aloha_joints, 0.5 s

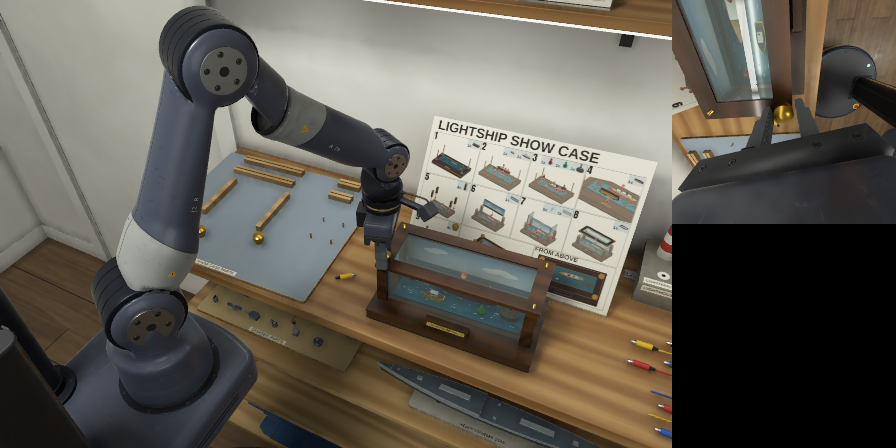R joints 31 34 95 0 51 44, 420 -218 140, 0 -1 -100, -97 -26 0, 33. Torso joints 575. Base. Camera -258 -539 877, 64 40 -66, 48 -88 -6
[0.543, 0.591, 1.663, -0.006, 0.885, 0.773, 0.30, 0.575, 0.000, 0.000, 0.000]

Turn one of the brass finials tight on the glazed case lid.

[0.543, 0.593, 1.663, -0.004, 0.883, -0.402, 0.30, 0.575, 0.000, 0.000, 0.000]
